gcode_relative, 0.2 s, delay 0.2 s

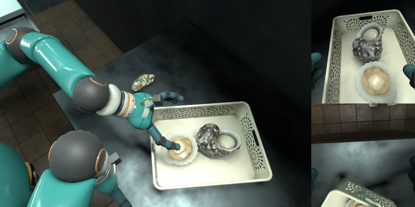R 370 -237 1043, 0 0 -100, 0 100 0, 126, tips 0 -75 146, 12 74 147, -12 74 147. L 588 -222 1062, 63 -47 -62, -66 -75 -10, 114, tips 0 66 145, 12 -65 147, -12 -65 146. Camera 411 -362 1563, 30 38 -88, 79 -62 0

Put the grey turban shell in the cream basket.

T2 G91 G1 X-28.3 Y27.0 Z13.7 A2.8 B3.5 C0.1 S113.9
